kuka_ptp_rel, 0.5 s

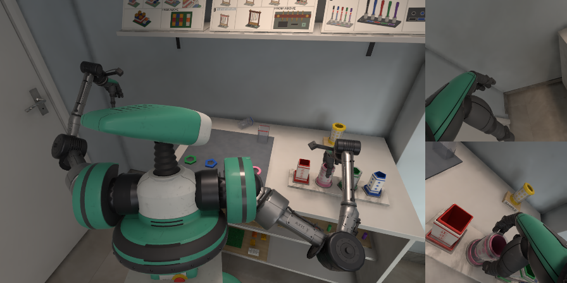R joints 138 133 -95 117 77 -77 1, 329 -595 96, 1 -2 -100, 94 -33 1, 60, tips 15 9 125, 24 84 125, 6 85 125, -10 40 63, -21 39 56. L joints 106 43 -42 73 58 -98 15, 669 327 287, 0 0 -100, -100 0 0, 96, tips 15 12 123, 21 -106 124, 4 -106 125, -13 -107 122, -28 -104 102. Torso joints 114. Base. Camera -386 -146 784, 81 2 -59, -1 -100 -5

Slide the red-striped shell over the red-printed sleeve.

R: PTP_REL {A1 1.03, A2 -8.20, A3 3.93, A4 -0.97, A5 0.85, A6 -5.84, A7 6.24}
R: SET_ring({ring_x 0.1, ring_y 0.1, ring_z 1.1})
R: SET_little({little_x -0.3, little_y 0.1, little_z 1.6})
L: PTP_REL {A1 -0.04, A2 -0.08, A3 -0.06, A4 -0.16, A5 -0.04, A6 0.10, A7 -0.05}
